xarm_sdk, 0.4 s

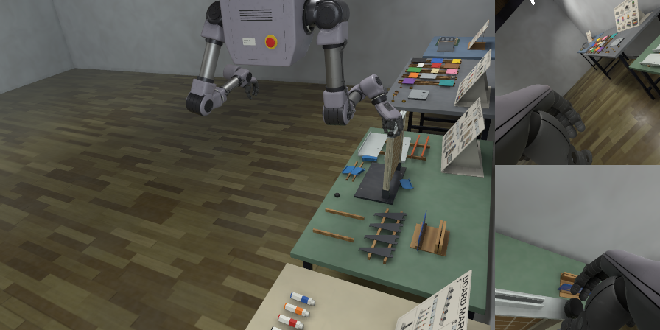R 299 -402 343, 0 0 -100, -42 -91 0, 34, tips 15 22 125, 23 71 125, 5 71 125, -12 42 59, -27 39 54. L 350 306 435, 26 10 -96, -96 12 -24, 25, tips 15 -27 124, 22 -67 125, 5 -66 125, -11 -40 66, -27 -38 59. Base. Camera -1293 -675 1095, 73 47 -49, 49 -87 -10
right.set_servo_cartesian([299.1, -401.9, 342.7, 179.9, 0.0, -24.8])
right.set_gripper_position(303)
right.move_thumb(14.7, 21.9, 124.7)
right.move_index(22.6, 70.9, 125.3)
right.move_middle(5.0, 71.3, 125.3)
right.move_ring(-11.6, 41.7, 59.5)
right.move_little(-27.4, 38.9, 54.2)
left.set_servo_cartesian([350.1, 305.7, 434.9, -165.8, 7.4, -95.1])
left.set_gripper_position(218)
left.move_thumb(15.2, -26.8, 124.0)
left.move_index(22.2, -66.7, 125.1)
left.move_middle(5.0, -66.2, 125.1)
left.move_ring(-11.3, -40.0, 65.7)
left.move_little(-27.1, -37.9, 59.2)
base.move(0.0, 0.0, 0.0)

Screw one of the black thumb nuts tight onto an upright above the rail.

right.set_servo_cartesian([298.3, -402.7, 342.7, 180.1, 0.2, -8.8])
right.set_gripper_position(319)
right.move_thumb(14.7, 20.9, 124.8)
right.move_index(23.0, 71.6, 125.3)
right.move_middle(5.0, 71.9, 125.3)
right.move_ring(-11.5, 40.2, 65.8)
right.move_little(-27.5, 38.0, 58.5)
left.set_servo_cartesian([350.2, 305.7, 434.7, -165.8, 7.4, -95.1])
left.set_gripper_position(220)
left.move_thumb(15.3, -26.6, 123.8)
left.move_index(22.3, -67.4, 125.0)
left.move_middle(5.0, -66.0, 125.2)
left.move_ring(-11.4, -39.9, 65.7)
left.move_little(-27.5, -38.2, 59.1)
base.move(-0.2, 0.0, 0.0)
